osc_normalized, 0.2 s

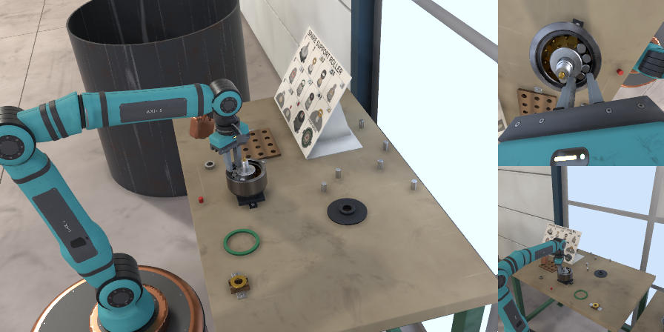R 474 52 104, 0 0 -100, -87 -50 0, 22. Base. Camera 344 -1288 1063, 11 80 -59, 98 -20 -10

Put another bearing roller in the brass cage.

[-0.001, 0.005, 0.017, 0.000, 0.000, 0.000, 0.47, 0.000, 0.000, 0.000]
